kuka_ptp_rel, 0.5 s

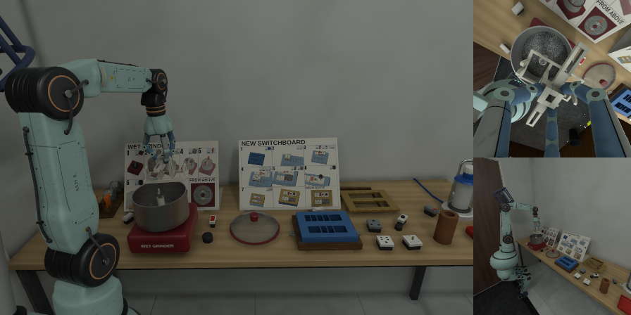R joints 7 -11 102 1 78 72, 344 -38 332, -1 0 -100, 19 -98 0, 30, tips 0 -23 145, 20 11 146, -21 12 145. Torso joints 161. Base. Camera -487 -491 724, 89 22 -41, 21 -98 -5

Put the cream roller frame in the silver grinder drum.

PTP_REL {A1 -0.10, A2 -0.15, A3 0.12, A4 -0.04, A5 -0.02, A6 0.11}
GRIP(15.6)
SET_base({forward -10.0, left 28.4, turn_left 0.52})
